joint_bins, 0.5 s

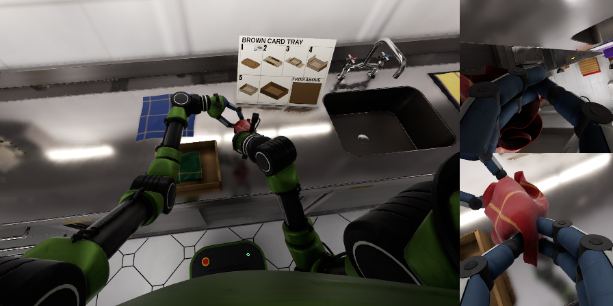R joints -18 -13 144 10 -77 117, 471 -135 220, 61 -24 -76, -37 -93 0, 0, tips 0 -11 147, 12 7 148, -12 6 148. L joints -14 31 61 82 -71 149, 582 -127 155, -45 -76 -47, 69 -63 36, 0, tips 0 6 146, 12 0 146, -12 -5 148. Torso joints 725. Base. Camera 98 -10 813, 48 -7 -88, -15 -99 0

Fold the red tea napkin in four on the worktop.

128 128 128 128 128 128 0 128 128 128 128 128 128 128 128 128 128 128 129 128 128 127 0 128 128 128 128 128 128 128 128 128 128 128 128 128
